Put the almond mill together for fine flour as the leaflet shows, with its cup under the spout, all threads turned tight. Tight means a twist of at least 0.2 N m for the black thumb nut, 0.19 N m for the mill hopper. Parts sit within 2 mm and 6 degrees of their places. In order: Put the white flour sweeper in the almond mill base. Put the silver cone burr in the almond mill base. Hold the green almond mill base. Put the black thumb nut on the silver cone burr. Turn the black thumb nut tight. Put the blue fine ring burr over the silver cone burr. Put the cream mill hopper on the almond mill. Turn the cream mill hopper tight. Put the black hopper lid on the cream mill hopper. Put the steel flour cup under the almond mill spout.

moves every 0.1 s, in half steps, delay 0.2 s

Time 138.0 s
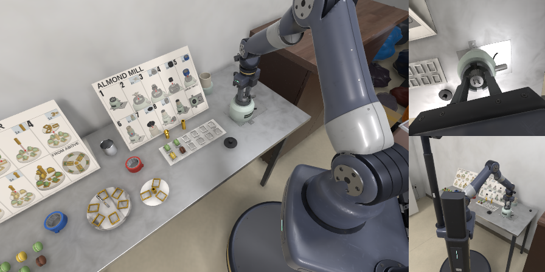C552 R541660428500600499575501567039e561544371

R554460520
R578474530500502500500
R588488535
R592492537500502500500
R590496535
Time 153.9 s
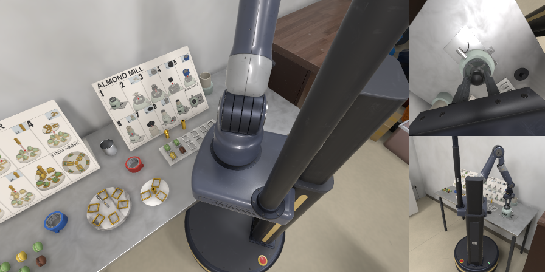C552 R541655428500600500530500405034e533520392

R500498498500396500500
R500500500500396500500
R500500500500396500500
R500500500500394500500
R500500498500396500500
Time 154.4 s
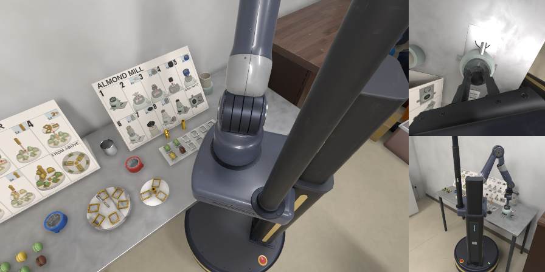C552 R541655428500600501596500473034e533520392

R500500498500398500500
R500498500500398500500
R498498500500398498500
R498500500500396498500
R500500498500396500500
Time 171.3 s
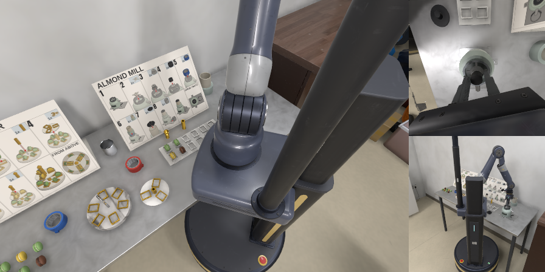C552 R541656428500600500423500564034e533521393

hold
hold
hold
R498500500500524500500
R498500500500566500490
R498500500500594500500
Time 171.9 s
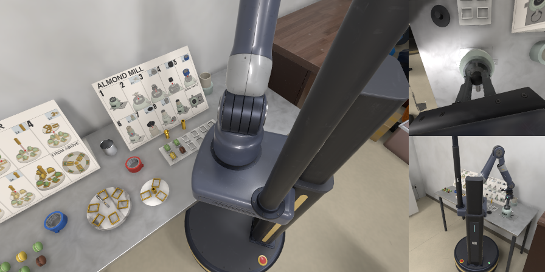C552 R541656428500600500423500564024e533521393

R498500500500604500500
R500500500500606500500
R500500500500606500500
R500500500500604498500
R500500500500604498500
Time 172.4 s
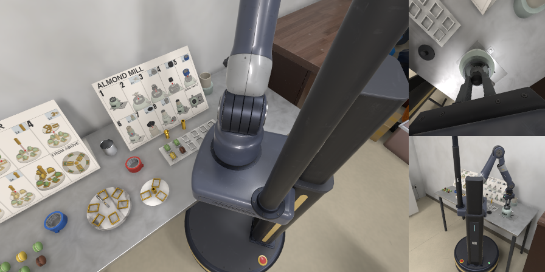C552 R541656428499600500493500600024e533521393

R498500500500606500500
R498500500500606500500
R498500500500604500500
R498500500500604500500
R498500500500604500500
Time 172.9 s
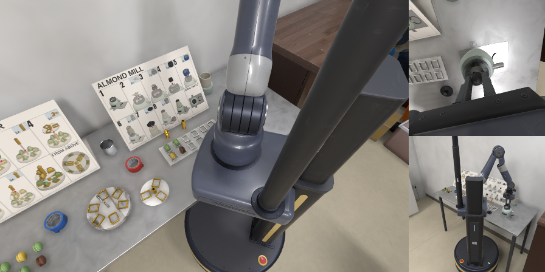C552 R541656428500600500579500561024e533521393

R498500500500604500500
R498500500500606500500
R498500500500606500500
R498500500500606500500
R498500500500604500500
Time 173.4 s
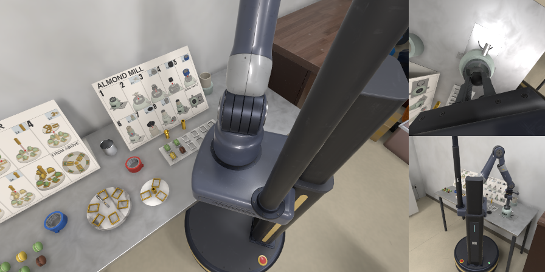C552 R541656428500600500595500468024e533521393

R498500500500604500500
R498500500500604500500
R498500500500606500500
R498500500500606500500
R498500500500606500500
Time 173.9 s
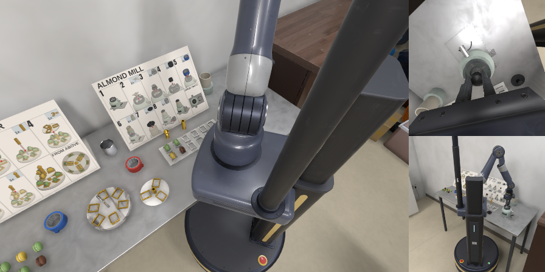C552 R541656428500600500526500403024e533521393

R498500500500602500500
R498500500500604500500
R498500500500606500500
R498500500500604500500
R498500500500606500500
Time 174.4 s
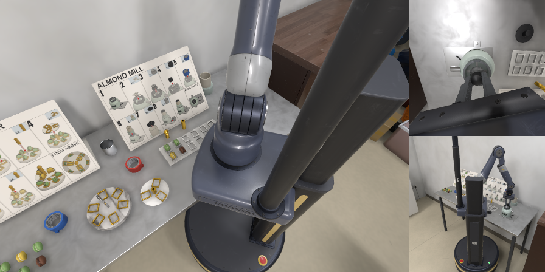C552 R541656428500600500434500425024e533521393

R498500500500582500500
R498500500500538500500
hold
hold
R498500500500500500510
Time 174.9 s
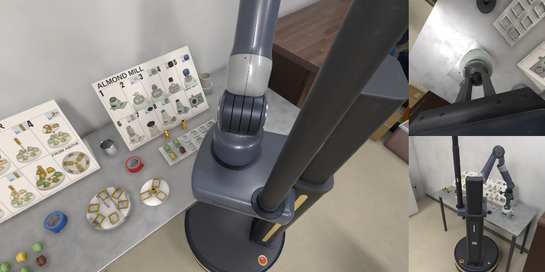C552 R541656428500600500400500491024e533521393

hold
hold
hold
R500500500500492500500
R500500500500456500500
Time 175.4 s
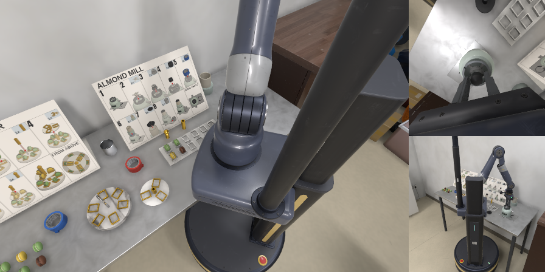C552 R541656428500600500400500492034e533521393

R500498500500418500500
R500498498500400500500
R498500498500396500500
R498500500500396500500
R500500500500396500500
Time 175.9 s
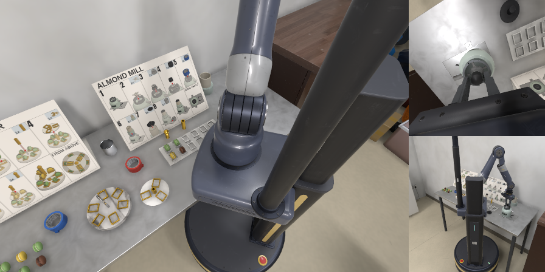C552 R541656428500600500417500444034e533521393

R500500500500396500500
R500500498500396500500
R500498500500396500500
R500498500500398500500
R500500500500396500500
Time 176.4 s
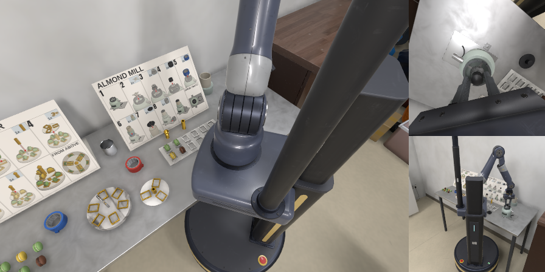C552 R541656428500600500502500400034e533521393

R498500498500394500500
R498500498500398500500
R500500500500396500500
R500500500500394500500
R500498500500398500500
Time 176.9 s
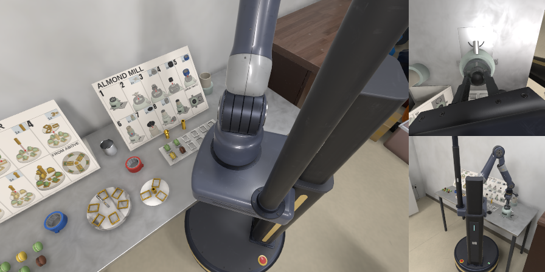C552 R541656428500600500583501445034e533521393

R500498498500396500500
R500500498500396500500
R500500498500398500500
R500500500500398500500
R500500500502396500500
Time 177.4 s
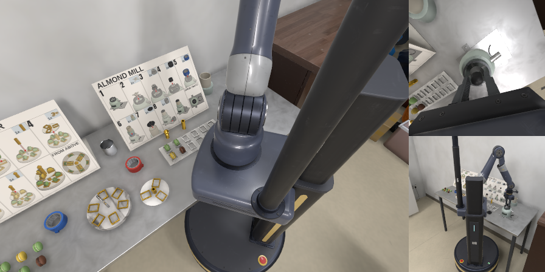C552 R541656428499600500592501540034e533521393

R498500500502396500500
R498498500500394498500
R500498500500398498500
R500500498500396500500
R500500498500396500500
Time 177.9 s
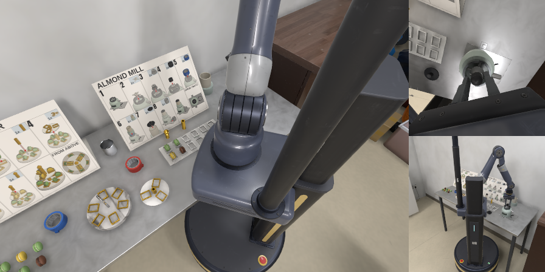C552 R541656428500600500518500598034e533521393

R500500500500398500500
R498500500500404500500
R498500500500438500500
hold
hold
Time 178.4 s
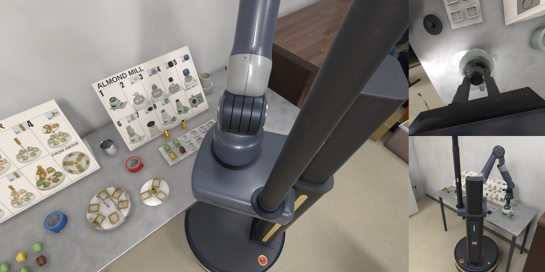C552 R541656428500600500430500572034e533521393

R500498498500500500500
hold
hold
R500500500500500500483
hold
hold
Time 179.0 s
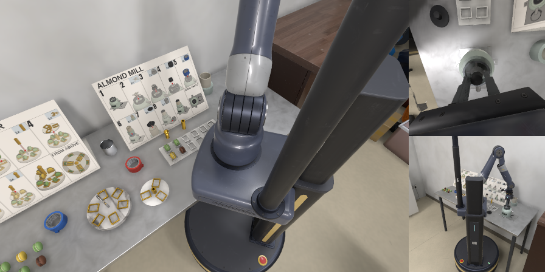C552 R541656428500600500423500564034e533521393

hold
R498500500500508500500
R498500500500544500500
R498500500500582500490
R498500500500600500500
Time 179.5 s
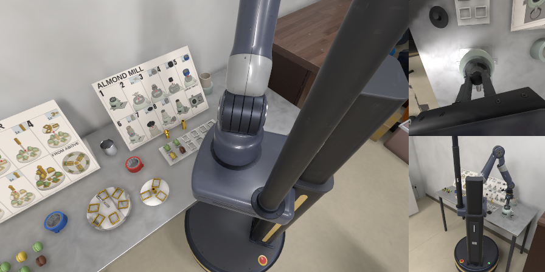C552 R541656428500600500428500569024e533521393

R498500500500604500500
R498500500500604500500
R498500500500606500500
R498500500500604500500
R498500500500604500500
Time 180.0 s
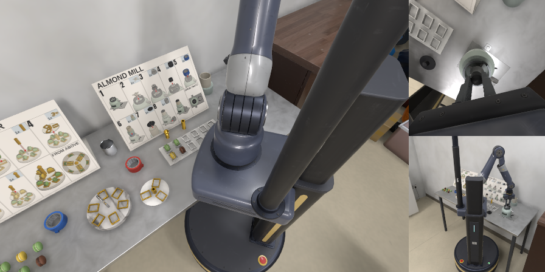C552 R541656428500600500513500599024e533521393

R498500500500606500500
R498500500500606500500
R498500500500606500500
R498500500500604500500
R498500500500604500500
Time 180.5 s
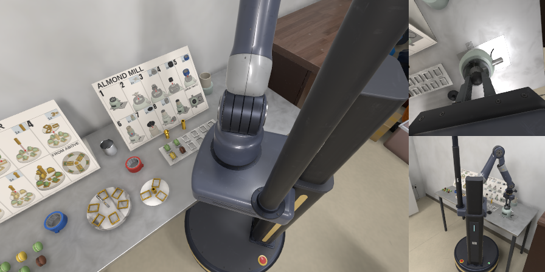C552 R541656428500600500590500544024e533521393

R498500500500604500500
R498500500500604500500
R498500500500606500500
R498500500500606500500
R498500500500604500500
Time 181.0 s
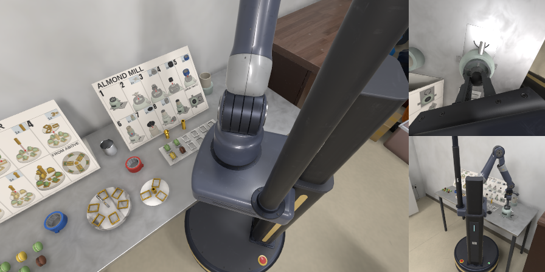C552 R541656428500600500587500450024e533521393

R498500500500604500500
R498500500500604500500
R498500500500606500500
R498500500500600500500
R498500500500590500500
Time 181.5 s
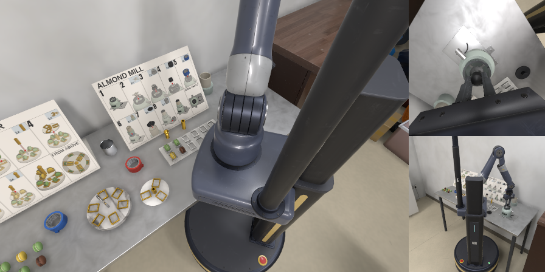C552 R541656428500600500506500400024e533521393

R498500500500574500500
R498500500500558500500
R498500500500546500500
R498500500500534500500
R498500500500526500500
